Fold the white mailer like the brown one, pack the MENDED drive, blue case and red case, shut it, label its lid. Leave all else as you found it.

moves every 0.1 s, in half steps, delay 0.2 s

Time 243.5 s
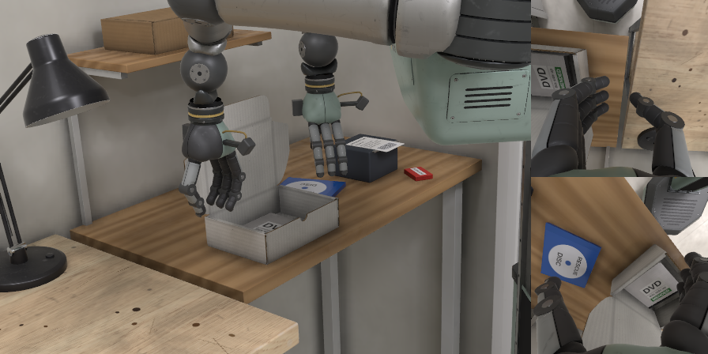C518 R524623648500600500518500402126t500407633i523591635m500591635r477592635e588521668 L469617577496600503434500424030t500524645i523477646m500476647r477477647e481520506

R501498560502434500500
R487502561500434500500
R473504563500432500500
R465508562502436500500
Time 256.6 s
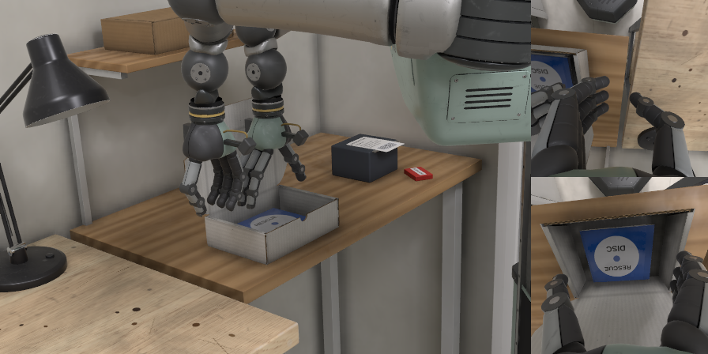C518 R496626617500600500432500427126t500414639i523584641m500584640r477584641e541535671 L470617577496600503434500424030t500524645i523477646m500476647r477477647e481520506

hold
hold
R543490526t500506503i500497502m500498501r500497502
R585484558500498500500t500509505i500494504m500495503r500494504
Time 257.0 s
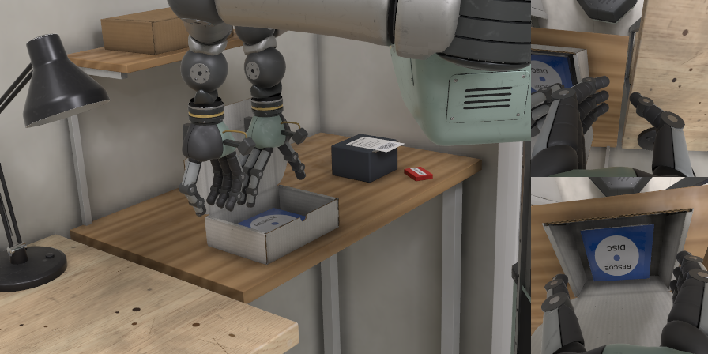C518 R496626617500600500432500427126t500414639i523584641m500584640r477584641e541535671 L470617577496600503434500424030t500524645i523477646m500476647r477477647e481520506

R604484575500490500500t500512505i500491505m500492505r500491505
R602488575500480500500t500512504i500489505m500489506r500489505e650456496
R598492577500470500500t500509502i500488503m500489504r500488503e651458480
R594496577500464500500t500504501i500488501m500489502r500488501e640460465
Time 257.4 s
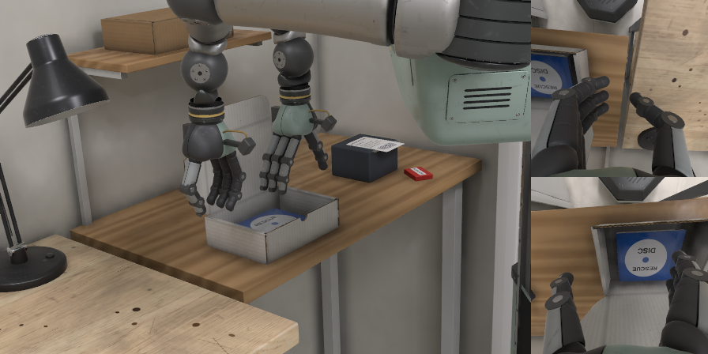C518 R512624630500600500436500423126t500423644i523578645m500579643r477578645e561528673 L470617577496600503434500424030t500524645i523477646m500476647r477477647e481520506

R592496577502460500500i500490500m500490501r500490500e628456456
R592496579502460500500t500501500i500491500m500490500r500490500e616460448
R592494579500462500500t500504500i500490500m500490500r500490500e601464443
R596496579500462500500t500507500i500495500m500489500r500495500e585468442
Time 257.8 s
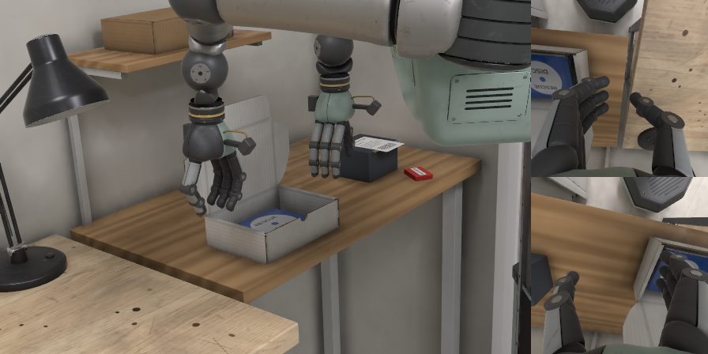C518 R532623648500600500459500409119t500429645i523564647m500566647r477563647e593519667 L470617577496600503434500424030t500524645i523477646m500476647r477477647e481520506

R596496579500460500500t500510500i500495500m500496500r500496500e569472444
R594496581500460500500t500511500i500496500m500496500r500496500e556472451
R590498580502460500500t500510500m500497500e536478462
R590500584502460500500t500501500r500498500e523480473
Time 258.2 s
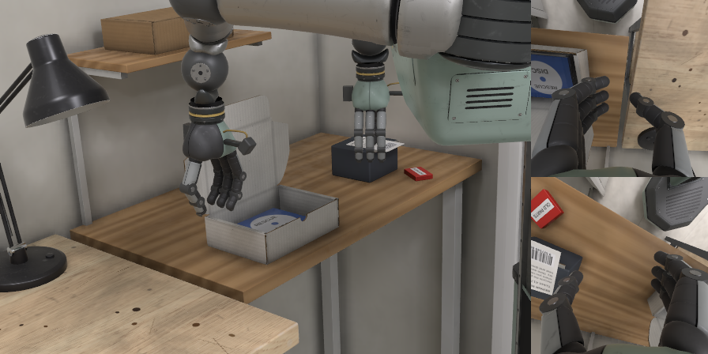C518 R552622666500600499486499401102t500436646i523556647m500556647r477556647e613512654 L470617577496600503434500424030t500524645i523477646m500476647r477477647e481520506

R590504586500460500500t500498499m500499500e513486483
R586510582500462500500t500500499e502492496
R576530578502472500500t500503500e489508513
R555546567502484500500t500508500i500496500m500496500r500496500e481524525
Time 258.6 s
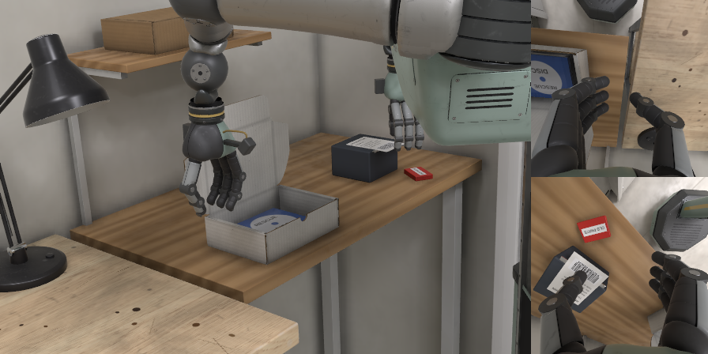C518 R571623684500600499515499401096t500440645i523554647m500553647r477554647e619507647 L470617577496600503434500424030t500524645i523477646m500476647r477477647e481520506

R534536542502492500500t500503500i500499500m500499500r500499500e485524521
R513516515502496500500t500504500i500498500m500499500r500498500
R504502500t500501500i500501500m500502500r500501500
hold
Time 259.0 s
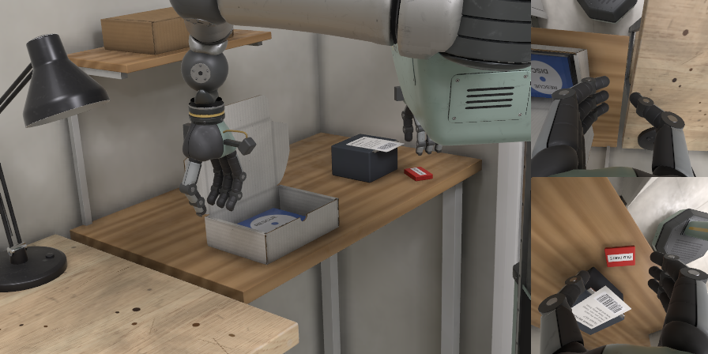C518 R581631697499600499526500403089t500445645i523552647m500551647r477552647e617510650 L470617578496600503434500424030t500524645i523477646m500476647r477477647e481520506

Rm500501500
Ri500501500r500501500
R502504500
R504528496
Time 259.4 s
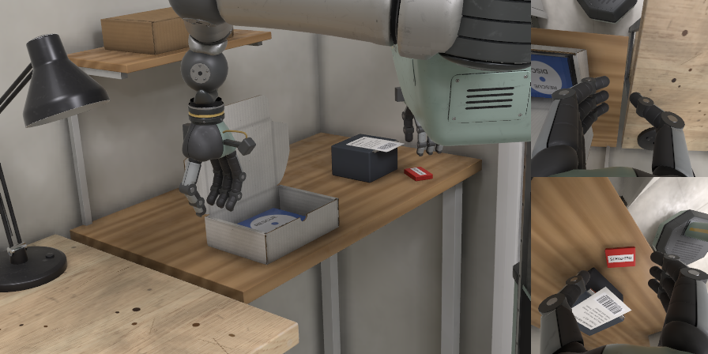C518 R581631697500600500526500404090t500446645i523552647m500553647r477552647e617510650 L470617577496600503434500424030t500524645i523477646m500476647r477477647e481520505

R503554490500502500500
R504562492
R502556496e489538517
R502544496e489534515
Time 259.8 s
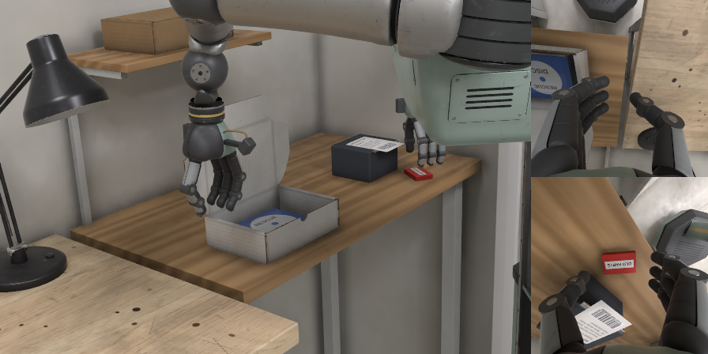C518 R582639696500600500526500403089t500446645i523552647m500553647r477553647e616514652 L470617577496600503434500424030t500524645i523477646m500476647r477477647e481520506

R502532496e489526513
R502516498e494516506
R502504498
hold
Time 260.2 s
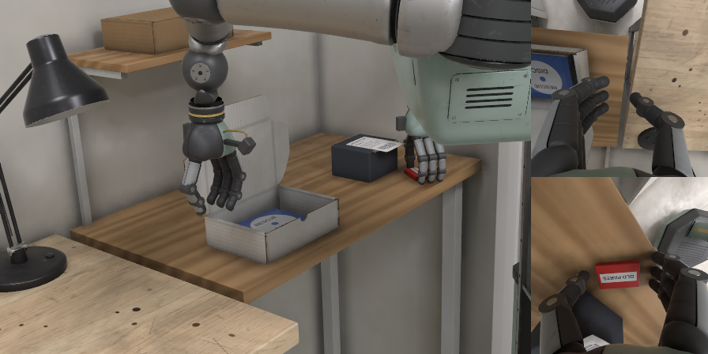C518 R582648696500600500525500403090t500446645i523553647m500553647r477553647e614520655 L470617577496600503434500424030t500524645i523477646m500476647r477477647e481520506

Rt500499500
Rt500502500i500498500m500498500r500498500
Rt500505500i500495500m500495500r500495500
hold
Ri500494500m500495500r500495500
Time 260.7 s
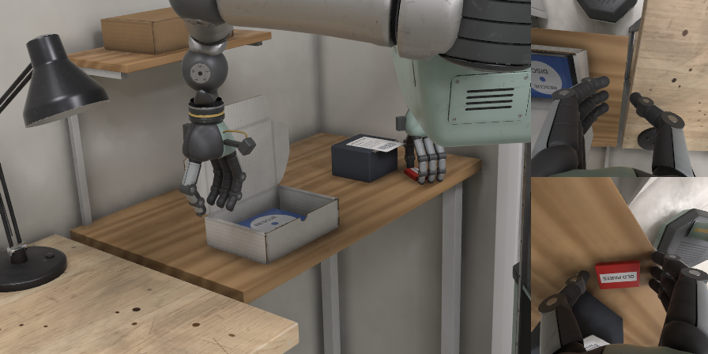C518 R582648696500600499525499403090t500446645i523553646m500553647r477553647e614520655 L470617577496600503434500424030t500524645i523477646m500476647r477477647e481520506

Ri500494500m500494500r500494500
Rt500504500
Rt500499500i500494500m500494500r500494500
Ri500494501m500494501r500494501
Ri500494501m500494501r500494501
Ri500494500m500494500r500494500
Ri500495500r500495500
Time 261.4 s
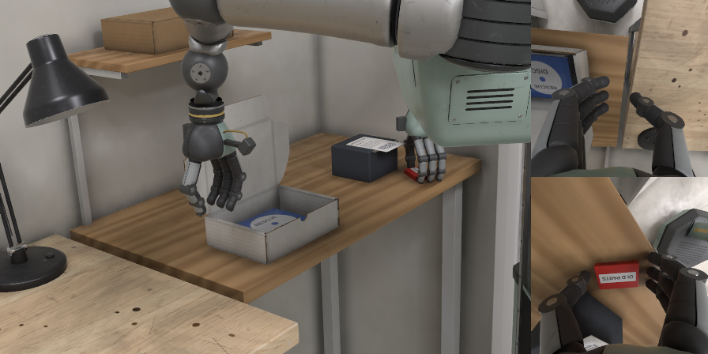C518 R582648696500600499525499403083t500447645i523547646m500548646r477547646e614520655 L470617577496600503434500424030t500524645i523477646m500476647r477477647e481520506

Ri500495500m500495500r500495500
Ri500495500m500495500r500494500
Rm500495500
Ri500495500m500495500
Ri500495500m500495500r500495500
Ri500495501m500495501r500495501
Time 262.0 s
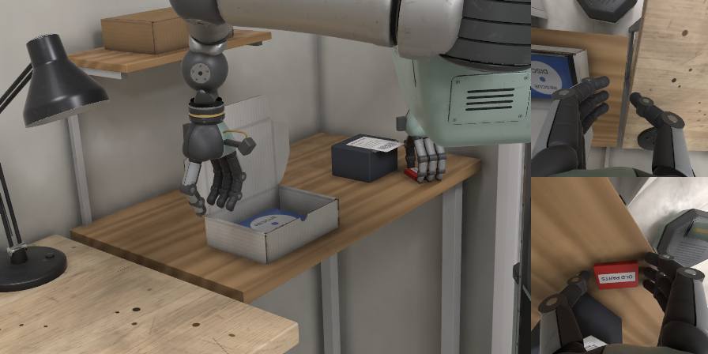C518 R582648695500600499525499403078t500447645i523543646m500542646r477542646e614521655 L470617577496600503434500424030t500524645i523477646m500476647r477477647e481520506

Ri500495501m500495501
Ri500495500r500495500
Ri500495500m500495500r500495500
Ri500495500r500495500
Ri500495500r500495500
hold
Rm500495500r500495500
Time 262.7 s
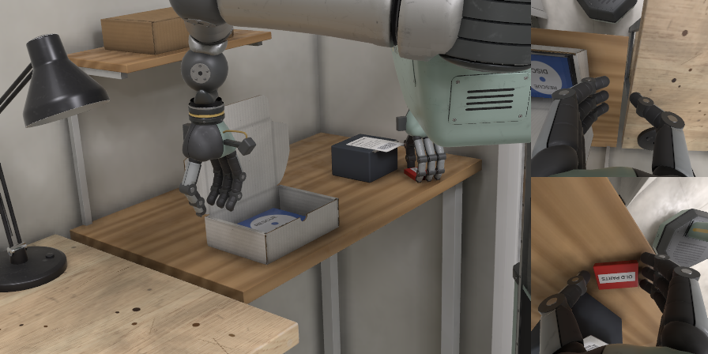C518 R582648695500600499525499403075t500446645i523538646m500539646r477538646e613521655 L470617577496600503434500424030t500524645i523477646m500476647r477477647e481520506

Ri500495500m500495500r500495500
hold
Ri500495500m500495500r500495500
Rm500495500
Ri500495500r500495500
Rm500495500
Ri500495500m500495500r500495500
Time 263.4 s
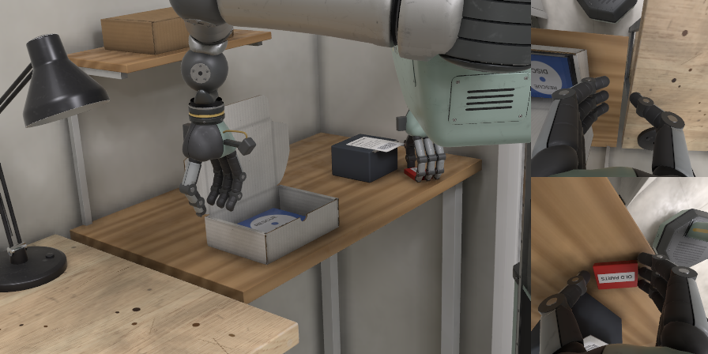C518 R582648695500600499525499403072t500446645i523534646m500536646r477535646e613520655 L470617577496600503434500424030t500524645i523477646m500476647r477477647e481520506

hold
Ri500495500m500495500r500495500
Ri500495500
Rm500495500r500495500
Ri500495500m500495500r500495500
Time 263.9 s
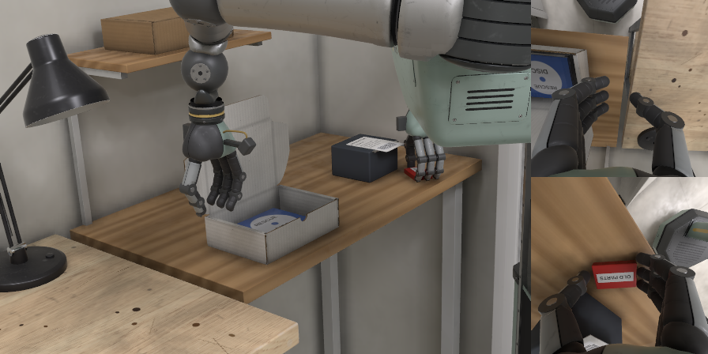C518 R582647695500600499525499403069t500446645i523532646m500533646r477533647e613520655 L470617577496600503434500424030t500524645i523477646m500476647r477477647e481520506

Ri500495500r500495500
Ri500495500m500495500r500495500
Ri500495500m500495500r500495500
Ri500495500m500495500r500495500
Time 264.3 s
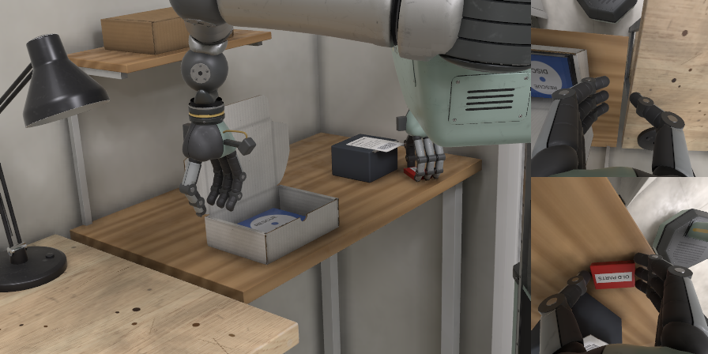C518 R582647695500600499525499403067t500446645i523529646m500531647r477530647e613520655 L470617577496600503434500424030t500524645i523477646m500476647r477477647e481520506

Ri500495500m500495500r500495500
Ri500495500m500495500r500495500
Ri500495500m500495500r500495500
Ri500495500m500495500r500495500
Ri500495500m500495500r500495500
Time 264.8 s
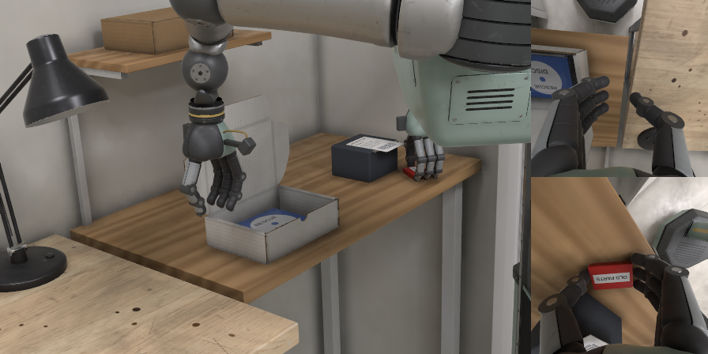C518 R582647695500600499525499403063t500446645i523525646m500527647r477527647e614520655 L470617577496600503434500424030t500524645i523477646m500476647r477477647e481520506

Ri500495500m500495500r500495500
Ri500495500m500498500r500495500
Ri500498500m500500499r500498500
Rt500510500i500498499m500497499r500498499
Rt500516500i500495499m500495499r500495499
Rt500520500i500493498m500493499r500492498
R500504502t500517500i500492498m500492498r500491498
Rm500490498r500490498
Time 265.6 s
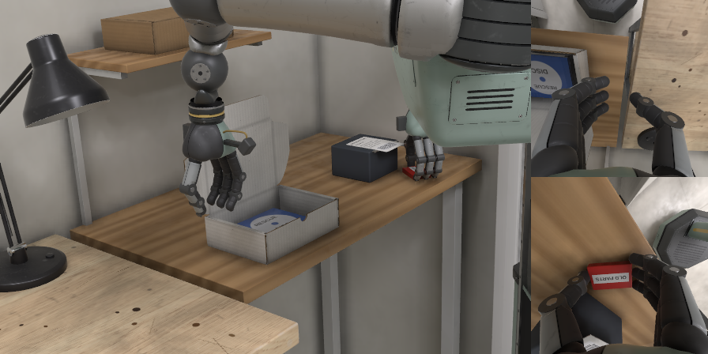C518 R582647695500600499525499403060t500448645i523523646m500525646r477526646e614520655 L470617577496600503434500424030t500524645i523477646m500476647r477477647e481520506

R500502500i500497499m500491498
Ri500499500m500489498r500489498
hold
R500500500
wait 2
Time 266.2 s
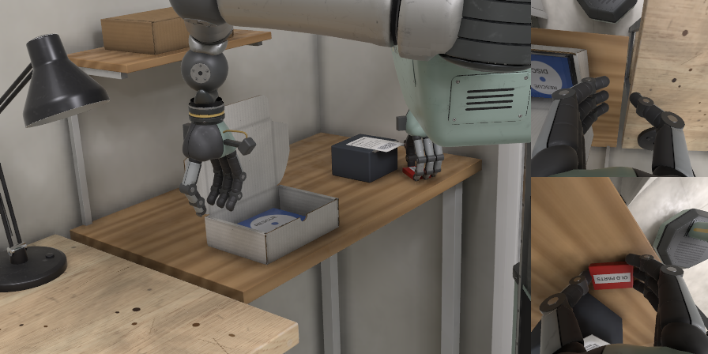C518 R582647696500600499525499403059t500450645i523518646m500526646r477526647e614520655 L470617577496600503434500424030t500524645i523477646m500476647r477477647e481520506

hold
R500498500
hold
R502494500
R504480500
R506462498
R510444498
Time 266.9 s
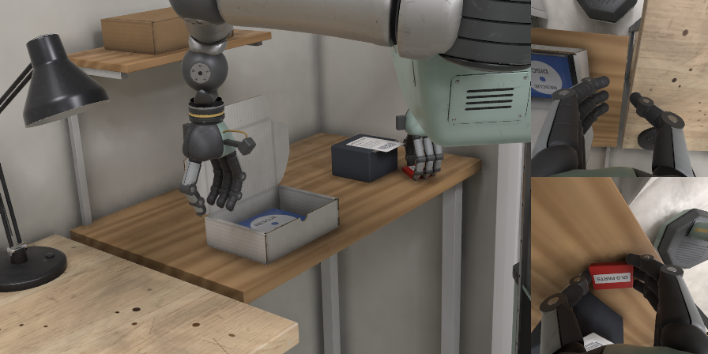C518 R582647696500600500526500403059t500450645i523518646m500526647r477526647e614520654 L470617577496600503434500424030t500524645i523477646m500476647r477477647e481520506

R514436499
R510456499
R504480498
R502494500
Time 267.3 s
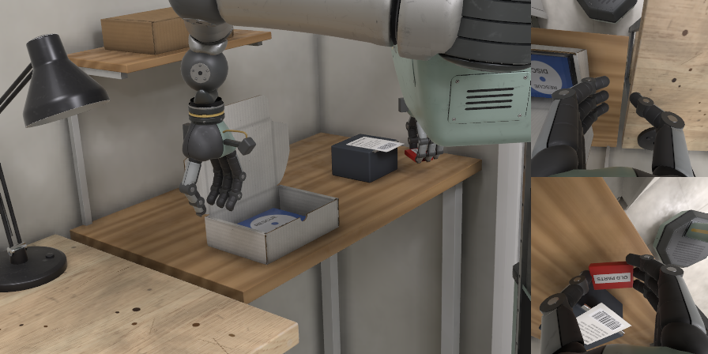C518 R584636696500600500525500403059t500450645i523518646m500526647r477526647e616513651 L470617577496600503434500424030t500524645i523477646m500476647r477477647e481520505

R502498500
hold
hold
R493458476500506500500e511484485
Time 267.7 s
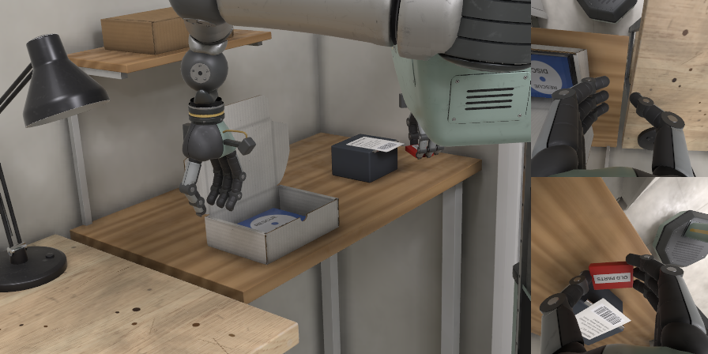C518 R584635697500600500525500403059t500450645i523518646m500526647r477526647e617511651 L470617577496600503434500424030t500524645i523477646m500476647r477477647e481520506

R480426455500514500500i500500501m500488497r500489497e524466467
R455438434500524500500e519476475
R426468424500532500500e504500496
R412484422500538500500e493514512
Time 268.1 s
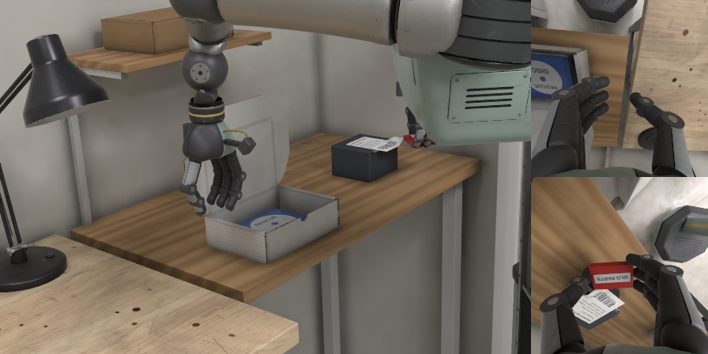C518 R581625691500600500518500402059t500450645i523518646m500526647r477526647e620507647 L470617577496600503434500424030t500524645i523477646m500476647r477477647e481520506

R410490424500540500500e483518523
R410492422500540500500e474520531
R412494420500540502500e464522538
R416494420498538502500e452524544
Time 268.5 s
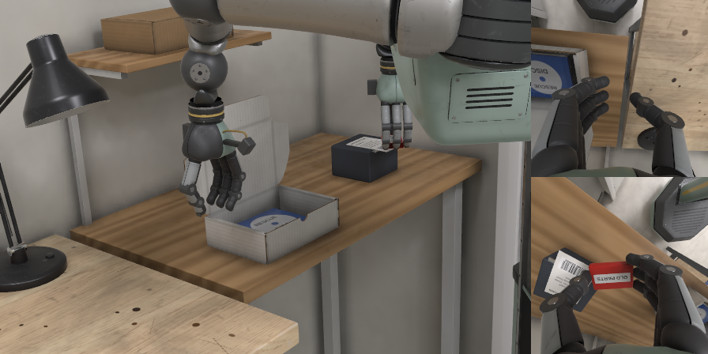C518 R562622674500600501490501400059t500450645i523518647m500526647r477526647e619508647 L470617577496600503434500424030t500524645i523477646m500476647r477477647e481520506

R416496420498538500500e439528553
R414500422500540500500e427532558
R414500422500540500500e411536559
R412498420500540502500
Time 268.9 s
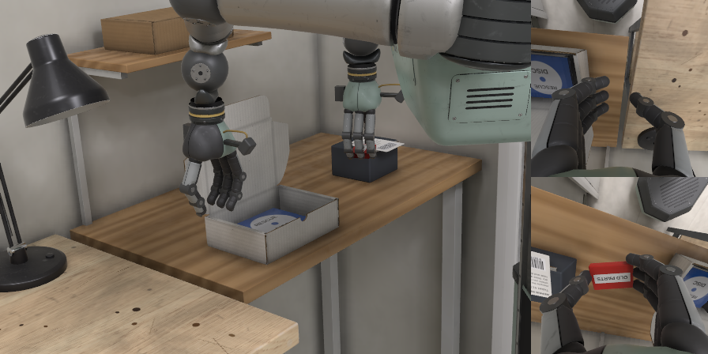C518 R543621657500600500463500407059t500450645i523518647m500526647r477526647e609513657 L470617577496600503434500424030t500524645i523477646m500476647r477477647e481520506

R412498420500538502500
R414500418498532500500
R414502420498522500500
R412504418500512500500
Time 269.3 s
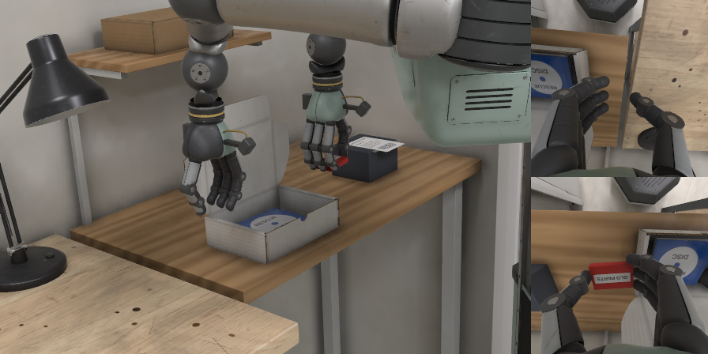C518 R524622640500600500439500421059t500450645i523518647m500526647r477526647e588521669 L470617577496600503434500424030t500524645i523477646m500476647r477477647e481520506

R416508422
R420520428500502502500
R429530441
R458522466
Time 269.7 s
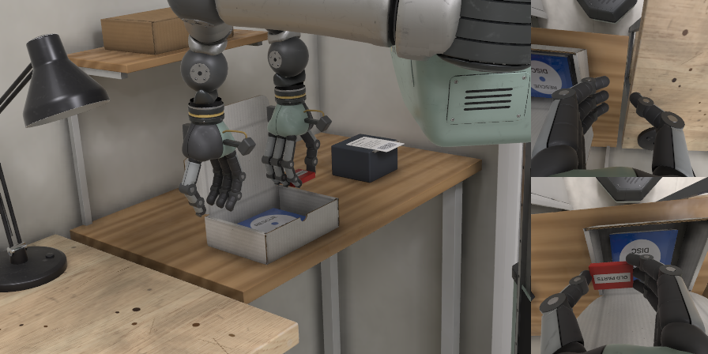C518 R505624623500600500433500426059t500450645i523518647m500526647r477526647e557530673 L469617577496600503434500424030t500524645i523477646m500476647r477477647e481520506

R483508485e470506492
R500500494e492496498
hold
hold
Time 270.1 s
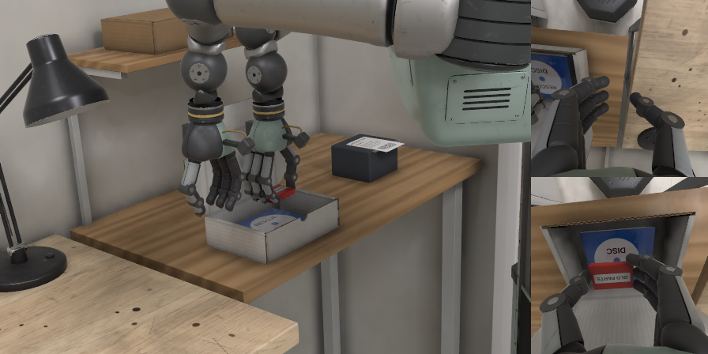C518 R497628617500600500433500426059t500450645i523518647m500526647r477526647e540536670 L469617577496600503434500424030t500524645i523477646m500476647r477477647e481520506

hold
R498536502
R496568504
R498564504
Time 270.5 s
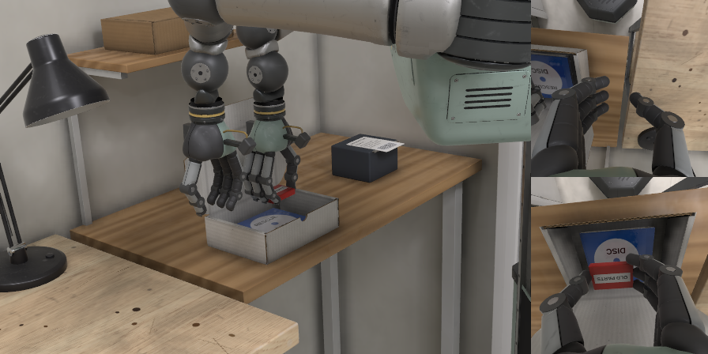C518 R497628617499600500433500426059t500450645i523518647m500526647r477526647e540535670 L470617577496600503434500424030t500524645i523477646m500476647r477477647e481520506

R500540502
R502518500
R502504496
hold
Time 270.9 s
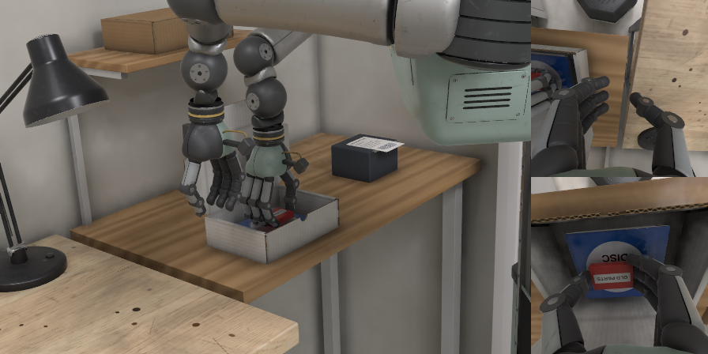C518 R496641618500600500433500426059t500450645i523518647m500526647r477526647e538539670 L469617577496600503434500424030t500524645i523477646m500476647r477477647e481520506

hold
hold
Rt500507500m500494499r500494499
Rt500499500m500499500r500499500
Ri500501500m500501500r500501500
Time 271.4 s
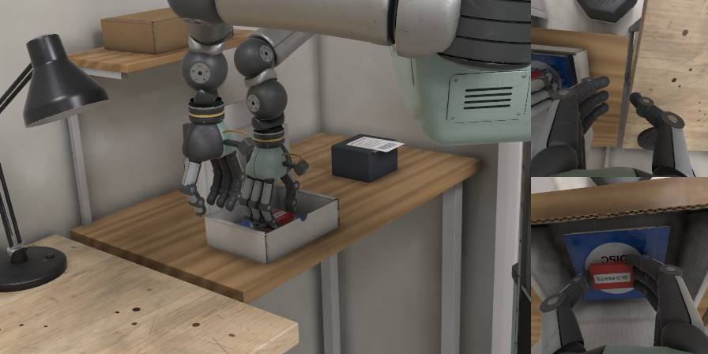C518 R496641618500600500433500426059t500450645i523518647m500526647r477526647e538540670 L470617577496600503434500424030t500524645i523477646m500476647r477477647e481520506

hold
Rt500499500i500502500m500501500r500501500
Ri500503500m500501500r500501500
Rt500495500i500506500m500505500r500505500
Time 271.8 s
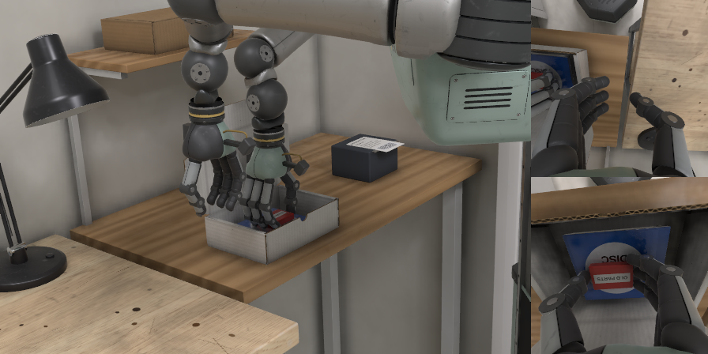C518 R496641618500600500433500426062t500448645i523519647m500528647r477528647e538540670 L470617577496600503434500424030t500524645i523477646m500476647r477477647e481520506

Rt500493500i500512500m500512500r500512500
Rt500492500i500517500m500516499r500516499
Rt500496500i500517500m500515499r500515499
Rt500499500i500516500
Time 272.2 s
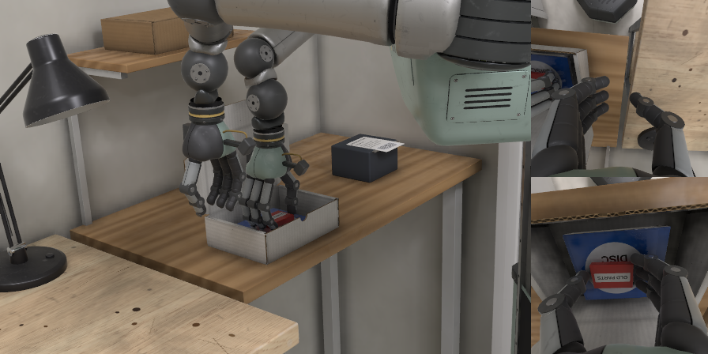C518 R496641618500600500433500426074t500443645i523526647m500535647r477534647e538540670 L470617577496600503434500424030t500524645i523477646m500476647r477477647e481520506

Rt500502500i500512500
R504488498t500503500m500502500
R504470498t500503500
R504446496t500503500
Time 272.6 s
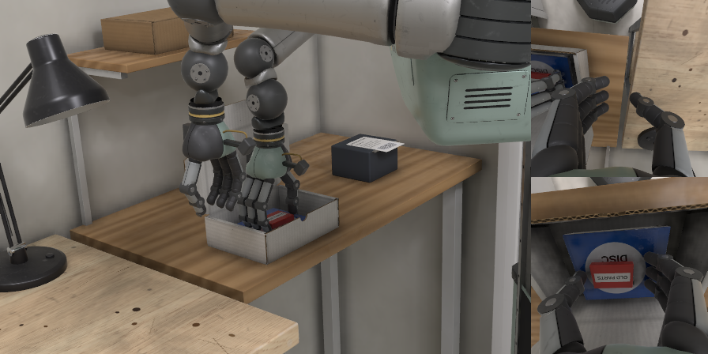C518 R496641618500600500433500426088t500441645i523544647m500547646r477546646e538540670 L470617577496600503434500424030t500524645i523477646m500476647r477477647e481520506

R506428494t500503500
R506434494t500504500
R506460496
Rt500504500
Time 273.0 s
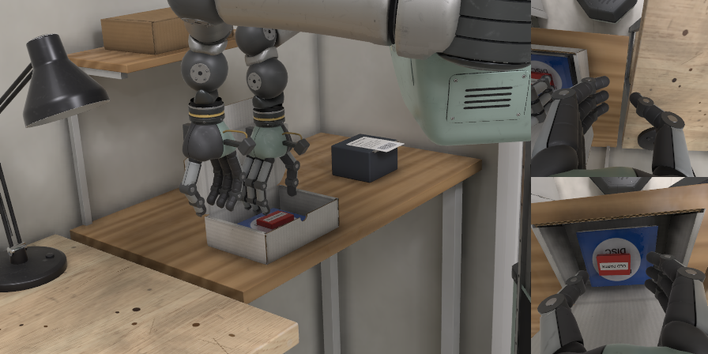C518 R496629617499600500433499426085t500445645i523546647m500547646r477546646e540537670 L470617577496600503434500424030t500524645i523477646m500476647r477477647e481520506

R500496498
R500498498t500504500
hold
Rt500503500
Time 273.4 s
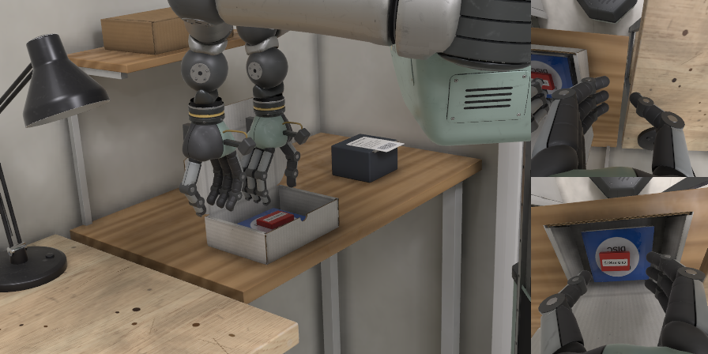C518 R497626617500600500433500426081t500448645i523546647m500547646r477546646e541535671 L470617577496600503434500424030t500524645i523477646m500476647r477477647e481520506

R502498496
R500498496 L502498496 B500500499
L500498494 B500500498
R498498496500498500500 L500498494500498500500 B500500497
R496498494 L500498494 B499501497
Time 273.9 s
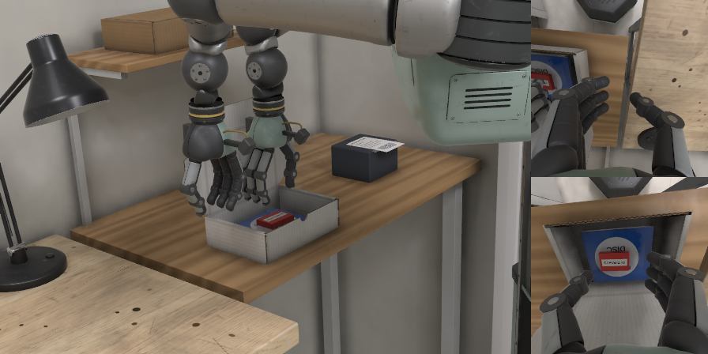C518 R497626617500600500432500426078t500451645i523546647m500547646r477546646e541535671 L470617577496600503434500425030t500524645i523477646m500476647r477477647e481520506

R494498494 L498498492500498500500 B499501496
R494498494500498500500 L498498490 B499501495
R494498492 L498498490500498500500 B499501493
R492498492500496500500 L496498490500496500500 B499501493
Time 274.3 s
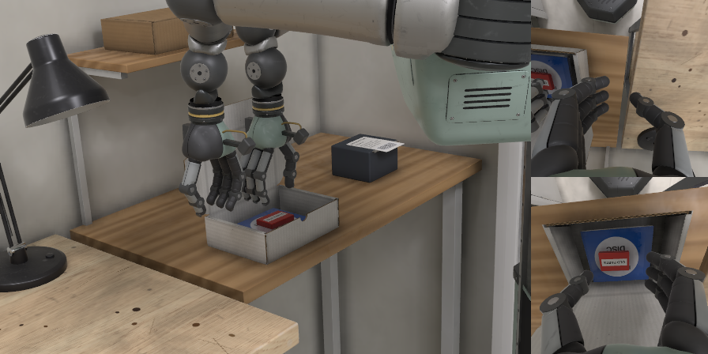C518 R496626617500600500432500426078t500451645i523546647m500547646r477546646e541536670 L470617577496600503435500424030t500524645i523477646m500476647r477477647e481520506

R490498493 L493498488 B499501492
R490498491500496500500 L493498486500496500500 B499502491
R487498489502496500500 L493500486 B499502490
R485498489502496500500 L493498484502496500500 B499502490
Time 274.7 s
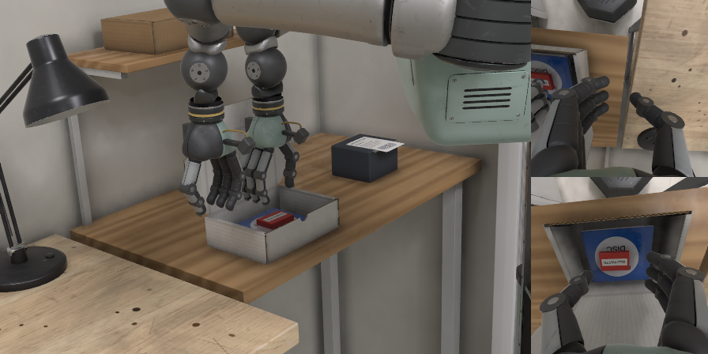C518 R496626617500600500432500426078t500451645i523546647m500547646r477546646e542536670 L470617577496600503434500424030t500524645i523477646m500476647r477477647e480520506

R485498489500496500500e480498495 L491498484502496500500 B498502489
R483498489500496500500 L489498485500494500500 B498502488
R481496489500494500500 L491498482500494502500 B498502487
R481498487500494500500 L489498483500494502500 B498502487
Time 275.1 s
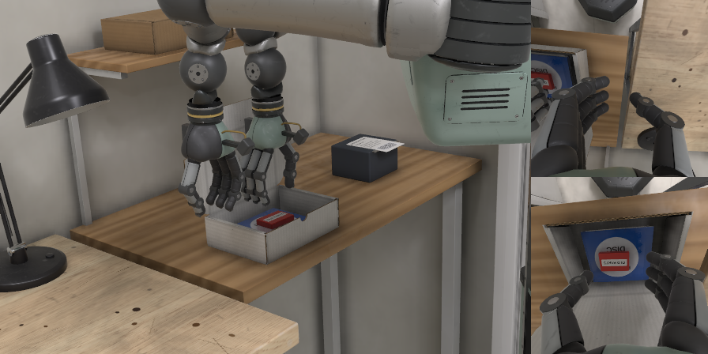C518 R496626617500600500433500426078t500451645i523546647m500547646r477546646e542537669 L469617577497600504434501425030t500524645i523477646m500476647r477477647e478520505

R479498485500494502500 L487498481500494500500 B498502485
R479498485500494502500 L487498479500494500500 B498502485
R477498485500494500500 L487498479500494500500 B498503484
R477498485500494500500 L487498479500494500500 B497503484
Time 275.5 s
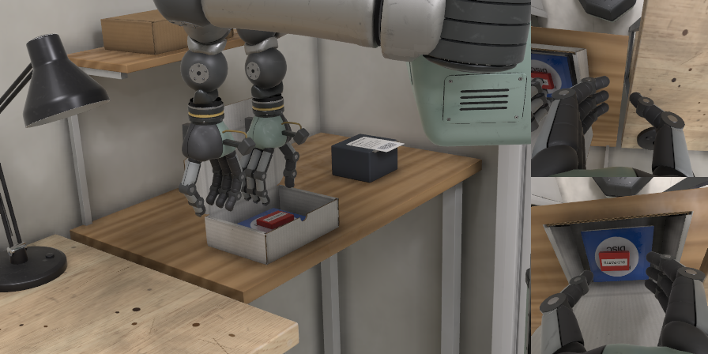C518 R496626617500600500433500426078t500451645i523546647m500547646r477546646e544538668 L469617577496600503435500424030t500524645i523477646m500476647r477477647e477520505

R475498483500494500500 L487498477500494500500 B497503482
R475498483500492500500 L487498477500492500500 B497503482
R475498483500492500500 L485498477500492500500 B498503481
R473498481500492500500 L483498475500492500500 B498503481
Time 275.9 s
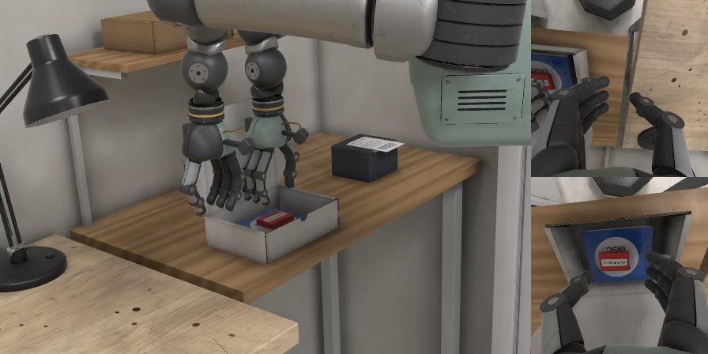C518 R497626617500600500432500426078t500451645i523546647m500547646r477546646e546539666 L470617577496600503435500424030t500524645i523477646m500476647r477477647e475520505

R471498481500492500500e461496486 L481498475500492500500 B497503481
R469498482500492500500 L481500473500492500500 B497503480
R471496481502492502500 L483498471500492500500 B497504479
R471498481502492502500 L485498471500492500500 B497504478
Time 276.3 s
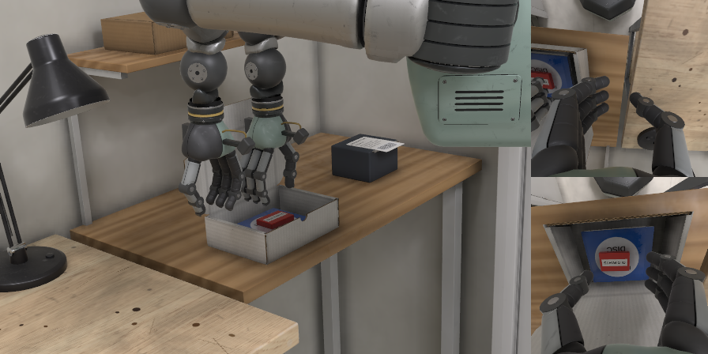C518 R496626617501600500433500426078t500451645i523546647m500547646r477546646e548539664 L469617577496600503435500424030t500524645i523477646m500476647r477477647e473520505

R467498480500492500500 L481498471500492500500 B497504478
R467498480500490500500 L481498471500492500500 B497503478
R467498480500490500500e461498484 L479498471500490500500 B497504477
R467498480500492500500e461496484 L481498471500490500500 B496504477
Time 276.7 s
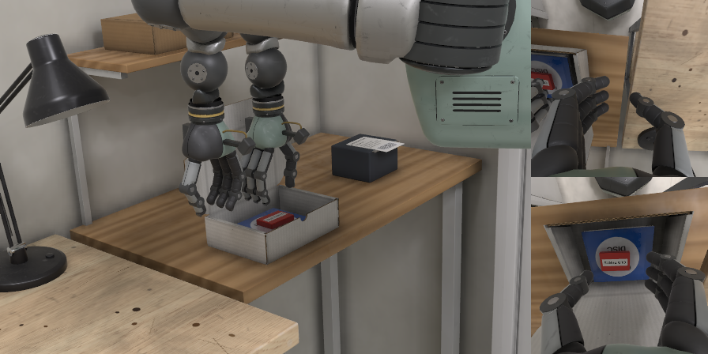C518 R496626617500600500433500426078t500451645i523546647m500547646r477546646e551539662 L469617577496600503434500425030t500524645i523477646m500476647r477477647e470520505

R467498478500492500500e461496484 L481498471500490502500 B496504477
R467498476500490502500 L478498469500490502500 B497504476
R465496478500490502500 L478498469500492500500e491492478 B497504476
R463498480500490500500 L478498469500492500500e489494475 B497504476
